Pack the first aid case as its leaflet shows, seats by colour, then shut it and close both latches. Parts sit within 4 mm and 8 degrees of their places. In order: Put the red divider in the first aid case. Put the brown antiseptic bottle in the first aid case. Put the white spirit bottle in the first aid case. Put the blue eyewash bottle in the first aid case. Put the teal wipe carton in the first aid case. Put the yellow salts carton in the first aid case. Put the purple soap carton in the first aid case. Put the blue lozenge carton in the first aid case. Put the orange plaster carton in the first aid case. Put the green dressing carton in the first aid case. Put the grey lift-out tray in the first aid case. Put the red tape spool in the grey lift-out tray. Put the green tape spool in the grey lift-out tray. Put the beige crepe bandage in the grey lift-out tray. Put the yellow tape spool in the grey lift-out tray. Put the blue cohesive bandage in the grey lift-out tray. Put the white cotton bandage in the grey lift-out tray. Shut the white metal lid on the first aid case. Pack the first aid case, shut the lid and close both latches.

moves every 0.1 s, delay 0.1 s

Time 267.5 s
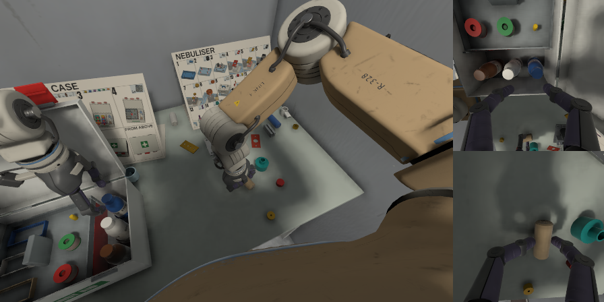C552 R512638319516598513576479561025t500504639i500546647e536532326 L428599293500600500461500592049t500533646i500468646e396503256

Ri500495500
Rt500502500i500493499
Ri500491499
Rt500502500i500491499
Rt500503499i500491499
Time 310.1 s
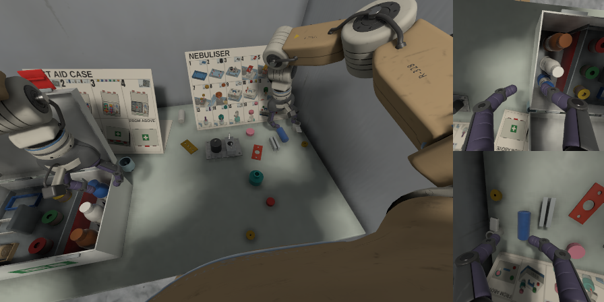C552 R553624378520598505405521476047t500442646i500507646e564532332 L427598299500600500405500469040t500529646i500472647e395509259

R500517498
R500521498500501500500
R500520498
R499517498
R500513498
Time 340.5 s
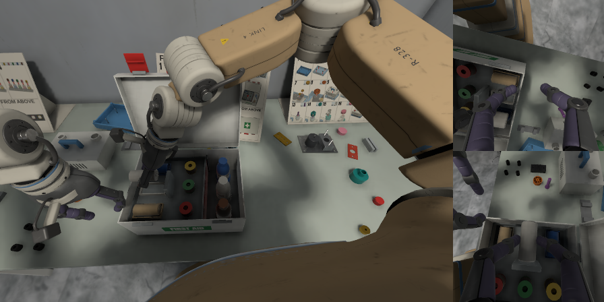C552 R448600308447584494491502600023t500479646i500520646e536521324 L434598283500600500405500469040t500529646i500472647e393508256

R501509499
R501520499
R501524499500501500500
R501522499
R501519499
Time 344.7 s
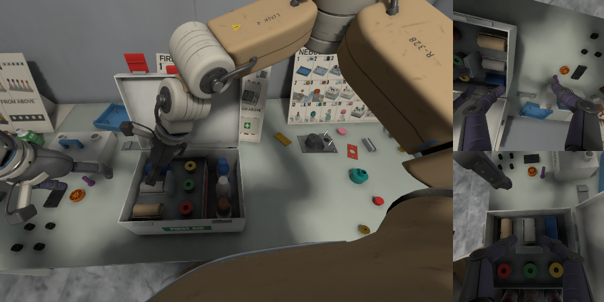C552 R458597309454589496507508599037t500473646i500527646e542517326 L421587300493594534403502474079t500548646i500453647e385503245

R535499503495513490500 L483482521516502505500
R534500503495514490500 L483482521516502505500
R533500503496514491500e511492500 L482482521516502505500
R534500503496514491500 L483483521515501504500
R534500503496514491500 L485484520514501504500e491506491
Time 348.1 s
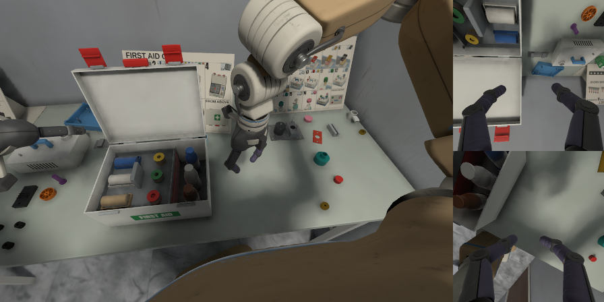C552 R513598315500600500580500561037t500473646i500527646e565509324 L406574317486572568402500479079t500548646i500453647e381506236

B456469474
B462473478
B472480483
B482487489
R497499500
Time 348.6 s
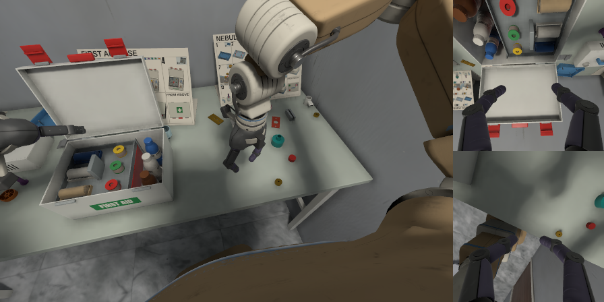C552 R512599316500600500580500561037t500473646i500527646e560509327 L406574318485572568402500479079t500548646i500453647e377507238

hold
hold
hold
hold
hold
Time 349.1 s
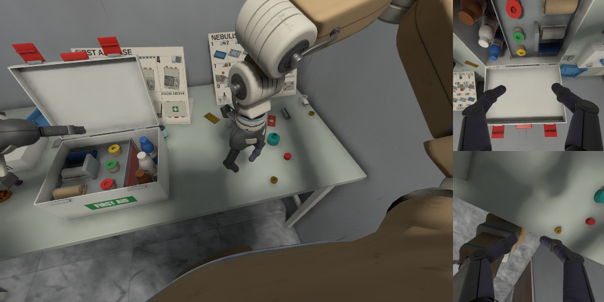C552 R513599315500600500580500561037t500473646i500527646e561509327 L406574318486572568402500479079t500548646i500453647e378506237

hold
hold
hold
hold
L500492511
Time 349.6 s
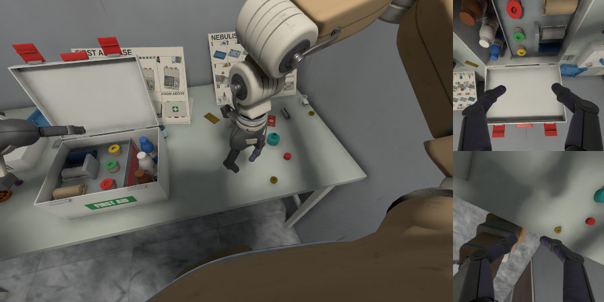C552 R513598315500600500580500561037t500473646i500527646e561509327 L406574318486572568402500479079t500548646i500453647e378506237

L499484525
L498479536
L497476542
L497473545
L497472545e525492524
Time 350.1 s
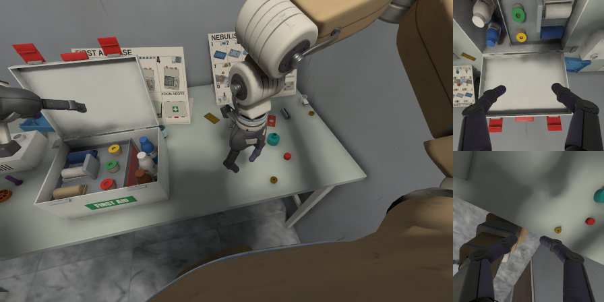C552 R513598315500600500580500561037t500473646i500527646e561509327 L404565334486572568402500479079t500548646i500453647e385504245

L497473544501499501500
L497471546
L497473546
L496474544
L496477539
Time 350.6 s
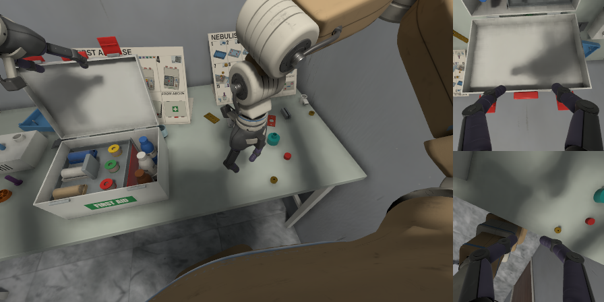C552 R513598315500600500580500561037t500473646i500527646e561509327 L402551359485573567402500479079t500548646i500453647e403502260

L497482531501499500500
L499484522e547514525
L501489510502500501500e528509514
hold
L499499497
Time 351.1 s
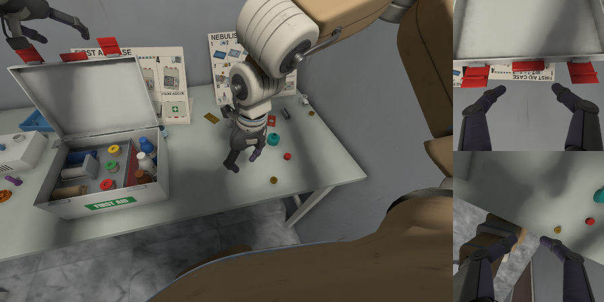C552 R512599315500600500580500561037t500473646i500527646e560509326 L401544372485572568402500479079t500548646i500453647e420506269

hold
hold
hold
hold
L500500495
L499501494
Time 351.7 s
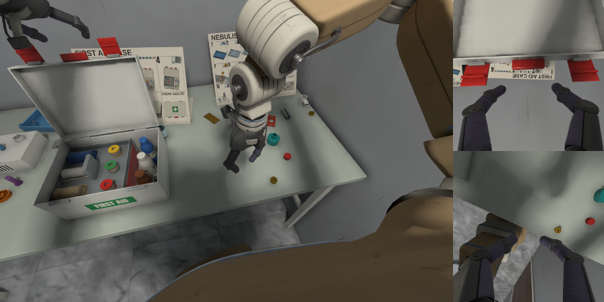C552 R513599315500600500580500561037t500473646i500527646e561509326 L401544372485572568402500479079t500548646i500453647e419506269

hold
hold
L501499496
hold
L500504496t500499500
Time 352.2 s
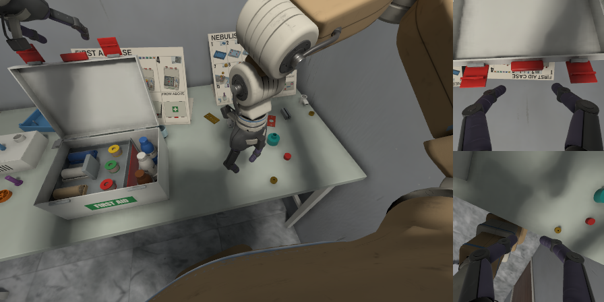C552 R513599315500600500580500561037t500473646i500527646e561509326 L401545371485572568402500479079t500548646i500453647e418505269

L499514495
L499521493500499500500
L500521493
L501516493
hold
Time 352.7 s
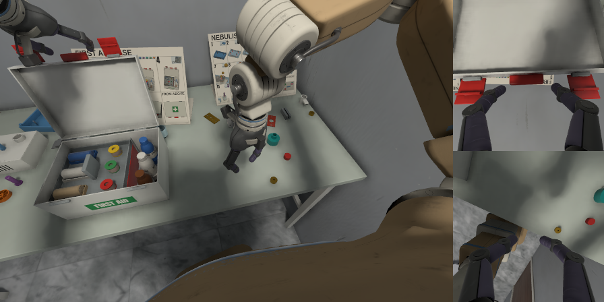C552 R513599315500600500580500561037t500473646i500527646e561509327 L400553370484572568403500478078t500548646i500453647e410507266

hold
hold
L501499498
hold
hold
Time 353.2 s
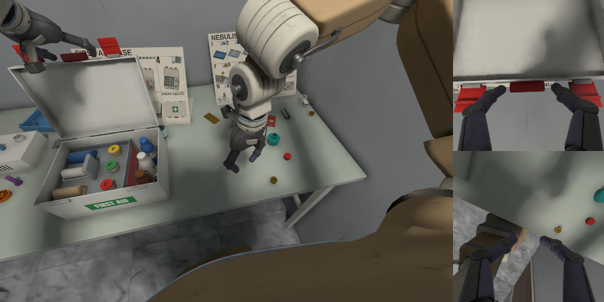C552 R513599315500600500580500561037t500473646i500527646e561509327 L401554369484572568403500478078t500548646i500453647e409507266

L500499498
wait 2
Lt500498500i500504500
Lt500489500i500512500
Li500512500
Lt500491500i500512500
L500499498t500500499i500503500
Lt500497499i500509499
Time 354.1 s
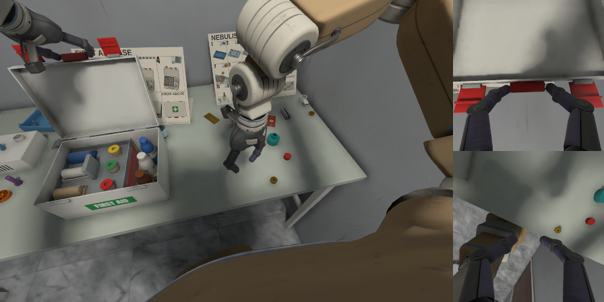C552 R513599315500600500580500561037t500473646i500527646e561509327 L401554369484572568403500478058t500537646i500462647e409507266

Lt500491498i500517497
Lt500487498i500523495
hold
Lt500484497i500526494
hold
Lt500485497
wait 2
L500498494
L501496489499500500500
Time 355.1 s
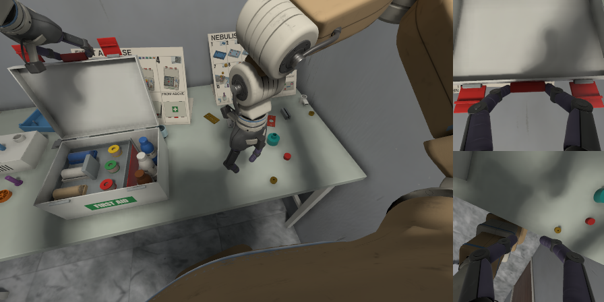C552 R512599315500600500580500561037t500473646i500527646e561509326 L401554369484572568403500478054t500535646i500464647e409507266

L503494480497500499500
L505492472496500499500
L507493464494500498500
L509495456493500498500
L510498452492500498500
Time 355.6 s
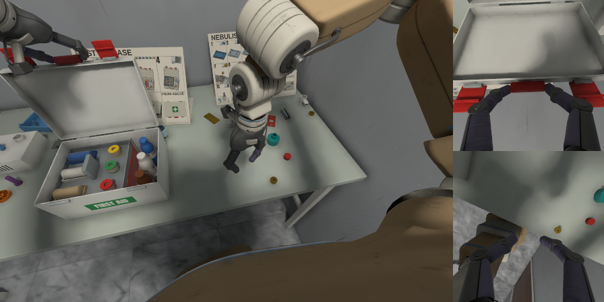C552 R513599315500600500580500561037t500473646i500527646e561509326 L404552357486576563403500478054t500535646i500464647e401501258

L510502451491500498500e487489481
L510507452491500498500e489489481
L510511452490500498500e490489481
L510516454490500498500e491491483
L510521454491500498500e492493484
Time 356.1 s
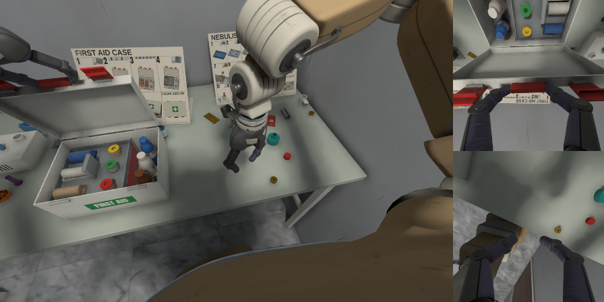C552 R512598315500600500580500561037t500473646i500527646e561509327 L409555332488585552403500478054t500535646i500464647e394495247

L509525456491500498500e491498488
L509528459490500498500
L508532463490500498500
L507535466491500498500
L507538470491500498500
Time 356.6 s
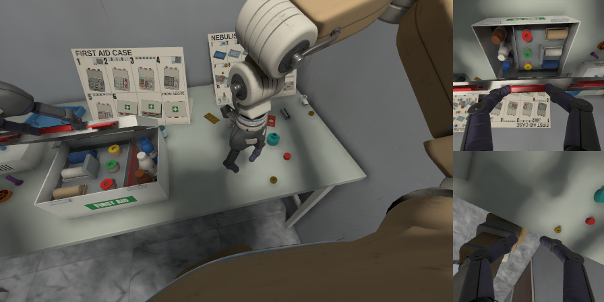C552 R512599315500600500580500561037t500473646i500527646e561509327 L414570311491592539403500477054t500535646i500464646e388497242

L506541473491500498500
L505543477491500498500e494518510
L504543481492500498500e497518512
L503538486493500498500
L502533490494500499500
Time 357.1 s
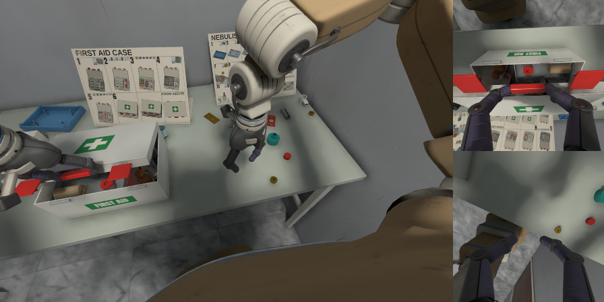C552 R512598315500600500580500561037t500473646i500527646e561509327 L417592299494597525403500477054t500535646i500464647e385506247

L502528493495500499500
L501523496496500499500
L501517497497500499500
L501512498498500500500
L501506498
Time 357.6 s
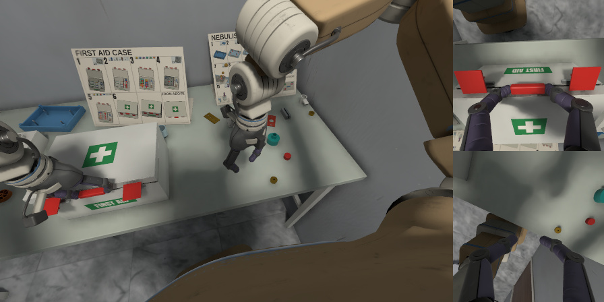C552 R513598315500600500580500561037t500473646i500527646e561509327 L417605296496598518403500477054t500535646i500464647e385513251

hold
hold
Lt500491498i500516497
Lt500498500i500503500
Lt500502500i500498500
Lt500503500i500496500
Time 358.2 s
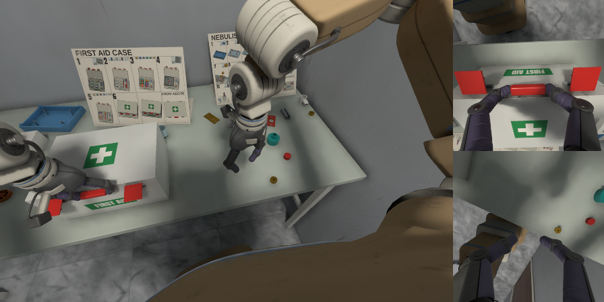C552 R512599315500600500580500561037t500473646i500527646e561509327 L417606296496598518403500477057t500536646i500463646e385513252

Lt500508500i500493500
Lt500508500i500492500
Li500495500
Lt500502500i500499500
hold
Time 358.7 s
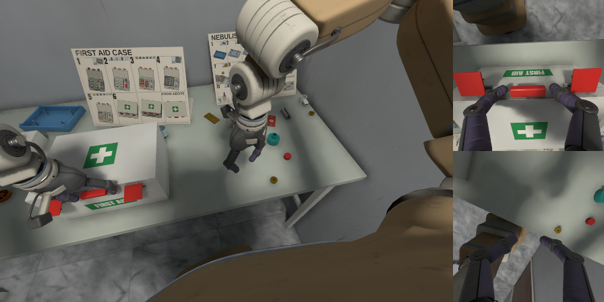C552 R513598315500600500580500561037t500473646i500527646e561509327 L417606296496598517403500477072t500545646i500456647e385513252

hold
L500495499
L498486497
L493482492
L484488484
L478497479
L477501479
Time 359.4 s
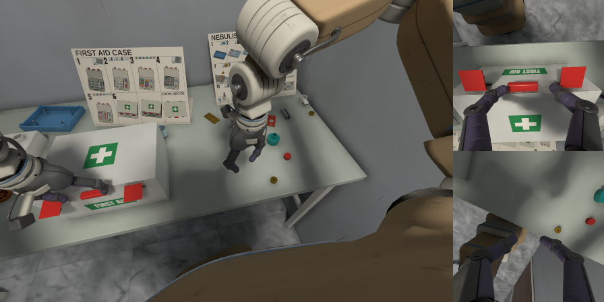C552 R512599315500600500580500561037t500473646i500527646e561509327 L412601292496598518403500477072t500545646i500456647e379511244

L483505483501500500500
L491511491
L498516498502500501500
L501518503503500501500
L501516504504500501500
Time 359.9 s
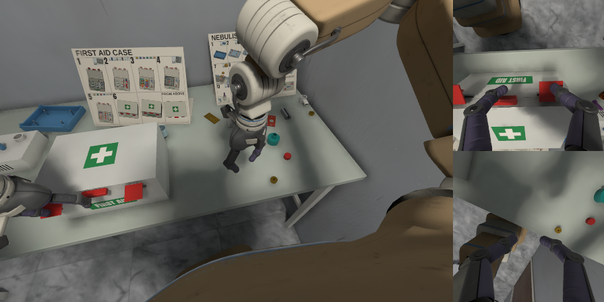C552 R513598315500600500580500561037t500473646i500527646e561509327 L406607287495598520403500477072t500545646i500456647e375517240

L500513505504500501500
L499510506503500501500
L499506506502500501500
L501502500
L505497485
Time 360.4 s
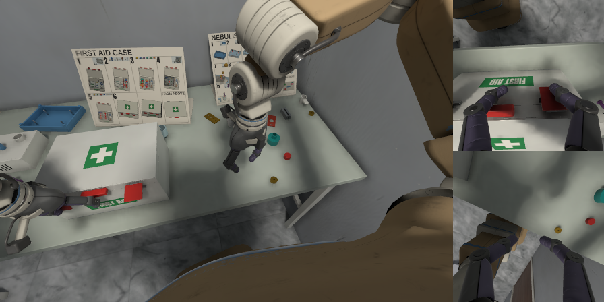C552 R513598315500600500580500561037t500473646i500527646e561509327 L405613290494597525403500477072t500545646i500456647e375521241

L506488476500500500500
L505471481499500499500
L510462492497500499500
L523469505
L537481513497500500500e528478531
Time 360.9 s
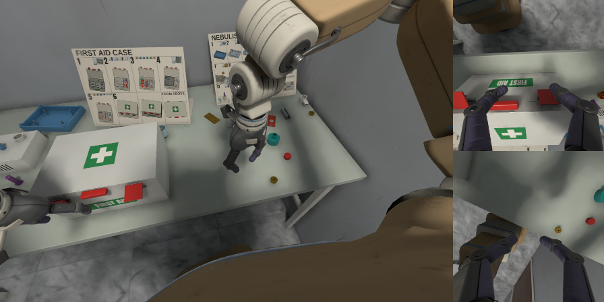C552 R513598315500600500580500561037t500473646i500527646e561509327 L409602284495597523403500477072t500545646i500456647e376512239

L544492517496500500500
L544498517497500499500
L537506513498500499500
L526512509
L512516504
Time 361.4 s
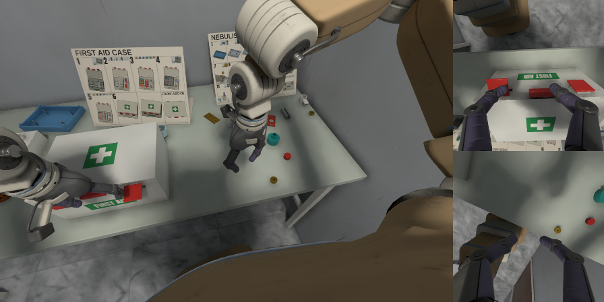C552 R512598315500600500580500561037t500473646i500527646e561509327 L429601291495598518403499477072t500545646i500456647e392510257

L504518501502500500500
L500517501503500500500
L499516503504501500500
L498513505504501501500
L498509506504500501500
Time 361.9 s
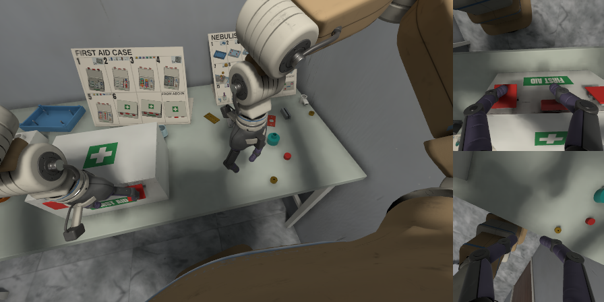C552 R512598315500600500580500561037t500473646i500527646e561509327 L431611294495597522402500478072t500545646i500456647e392517261

L499505506
L500502500
L503497488499500500500e501495499
L504487482497500499500e501487495
L503471488495500499500
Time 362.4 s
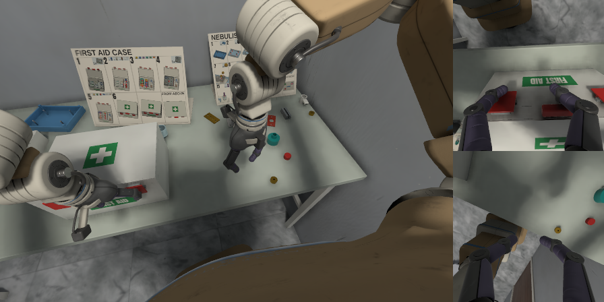C552 R513598315500600500580500561037t500473646i500527646e561509327 L431612293494597524402500478072t500545646i500456647e393515260

L501457497494500499500
L500451504493500498500
L499451506492500498500
L499454507492500499500e509475490
L499463505494500499500e511476492
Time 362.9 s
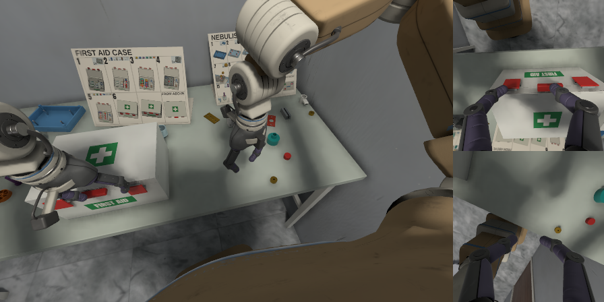C552 R513598315500600500580500561037t500473646i500527646e561509327 L431590293497599512402500478072t500545646i500456647e394501253

L500481502e507487496
L501493500
hold
hold
hold
